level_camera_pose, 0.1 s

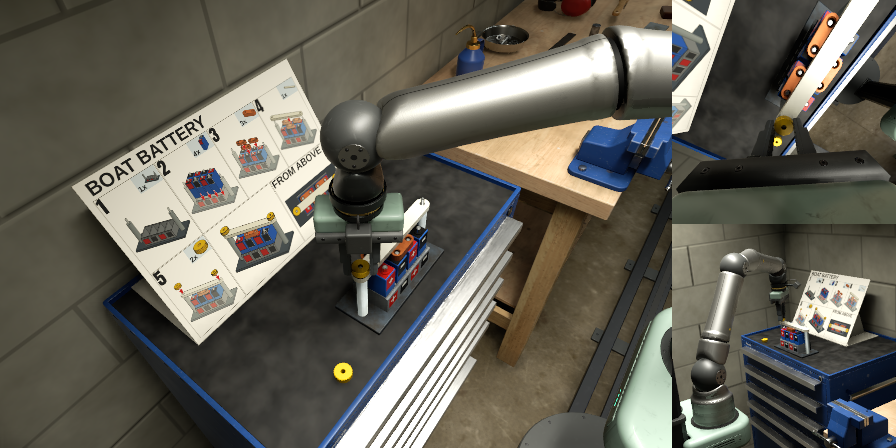R 1 512 407, 0 100 0, 100 0 -3, 26. Camera 1603, -5 72 69, 100 7 0
R500628352500600500600500497026

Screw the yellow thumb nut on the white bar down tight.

R500628352500600500600500497000
